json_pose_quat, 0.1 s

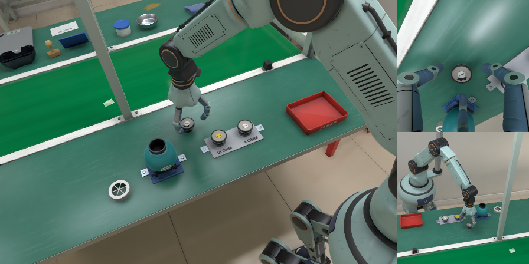R 525 83 54, 3 1 -100, -98 17 -3, 81, tips 0 -49 147, 42 24 146, -42 24 147. Base. Camera 57 443 709, 48 -41 -78, -72 -69 -8
{"arm": {"position": [0.525, 0.083, 0.054], "rotation": [0.015, -0.643, 0.765, -0.006], "gripper": 0.081, "thumb": [0.000, -0.049, 0.147], "index": [0.042, 0.024, 0.146], "middle": [-0.042, 0.024, 0.147]}, "base": [0.000, 0.000, 0.000]}

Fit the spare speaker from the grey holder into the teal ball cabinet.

{"arm": {"position": [0.498, 0.063, 0.075], "rotation": [0.062, -0.625, 0.777, -0.038], "gripper": 0.085, "thumb": [0.000, -0.050, 0.147], "index": [0.043, 0.026, 0.147], "middle": [-0.044, 0.026, 0.147]}}
